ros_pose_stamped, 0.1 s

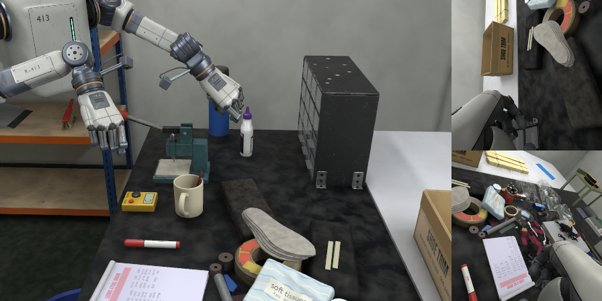R 522 -94 1012, 1 3 -100, 99 -16 0, 21, tips 16 22 106, 17 71 108, 7 44 75, -10 40 66, -22 39 59. L 521 260 997, -15 50 -85, -99 -1 17, 11, tips 18 -28 107, 17 -66 107, 7 -44 74, -10 -40 66, -22 -39 59. Camera 1352 -550 1473, -65 62 -44, 69 72 1
right_pose: {position: {x: 0.5222, y: -0.0943, z: 1.0117}, orientation: {x: -0.763, y: -0.646, z: -0.013, w: 0.009}}
right_gripper: {position: 0.0207}
right_thumb: {thumb_x: 0.0164, thumb_y: 0.0220, thumb_z: 0.1062}
right_index: {index_x: 0.0167, index_y: 0.0714, index_z: 0.1076}
right_middle: {middle_x: 0.0066, middle_y: 0.0439, middle_z: 0.0747}
right_ring: {ring_x: -0.0099, ring_y: 0.0399, ring_z: 0.0659}
right_little: {little_x: -0.0216, little_y: 0.0391, little_z: 0.0594}
left_pose: {position: {x: 0.5210, y: 0.2603, z: 0.9971}, orientation: {x: -0.667, y: 0.694, z: 0.241, w: 0.126}}
left_gripper: {position: 0.0113}
left_thumb: {thumb_x: 0.0178, thumb_y: -0.0283, thumb_z: 0.1066}
left_index: {index_x: 0.0175, index_y: -0.0657, index_z: 0.1074}
left_middle: {middle_x: 0.0066, middle_y: -0.0436, middle_z: 0.0741}
left_ring: {ring_x: -0.0100, ring_y: -0.0402, ring_z: 0.0658}
left_little: {little_x: -0.0218, little_y: -0.0392, little_z: 0.0594}

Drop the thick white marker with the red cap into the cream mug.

right_pose: {position: {x: 0.5320, y: -0.0810, z: 0.9657}, orientation: {x: -0.814, y: -0.580, z: -0.028, w: 0.012}}
right_gripper: {position: 0.0210}
right_thumb: {thumb_x: 0.0165, thumb_y: 0.0222, thumb_z: 0.1065}
right_index: {index_x: 0.0164, index_y: 0.0716, index_z: 0.1077}
right_middle: {middle_x: 0.0066, middle_y: 0.0439, middle_z: 0.0748}
right_ring: {ring_x: -0.0100, ring_y: 0.0399, ring_z: 0.0660}
right_little: {little_x: -0.0213, little_y: 0.0391, little_z: 0.0595}
left_pose: {position: {x: 0.5200, y: 0.2906, z: 1.0111}, orientation: {x: -0.681, y: 0.702, z: 0.185, w: 0.096}}
left_gripper: {position: 0.0114}
left_thumb: {thumb_x: 0.0177, thumb_y: -0.0284, thumb_z: 0.1067}
left_index: {index_x: 0.0174, index_y: -0.0656, index_z: 0.1073}
left_middle: {middle_x: 0.0066, middle_y: -0.0437, middle_z: 0.0735}
left_ring: {ring_x: -0.0100, ring_y: -0.0402, ring_z: 0.0657}
left_little: {little_x: -0.0216, little_y: -0.0391, little_z: 0.0595}
